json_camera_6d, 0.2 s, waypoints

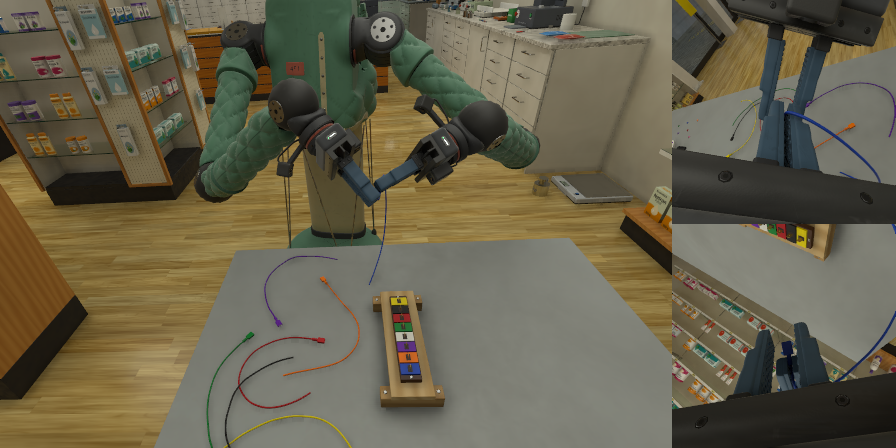R 58 -46 593, 63 77 -10, -5 16 99, 20. L 79 -68 599, -85 50 -13, -5 16 99, 3. Camera 1300, -7 -83 -56
{"right": {"position": [0.058, -0.046, 0.593], "rotation": [-0.774, 0.618, -0.138, -0.046, 0.163, 0.986], "gripper": 0.020}, "left": {"position": [0.079, -0.068, 0.599], "rotation": [-0.517, -0.848, 0.116, -0.048, 0.164, 0.985], "gripper": 0.003}}

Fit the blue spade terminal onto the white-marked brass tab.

{"right": {"position": [0.053, -0.049, 0.593], "rotation": [-0.774, 0.618, -0.138, -0.045, 0.164, 0.985], "gripper": 0.020}, "left": {"position": [0.079, -0.068, 0.598], "rotation": [-0.518, -0.847, 0.117, -0.047, 0.165, 0.985], "gripper": 0.000}}
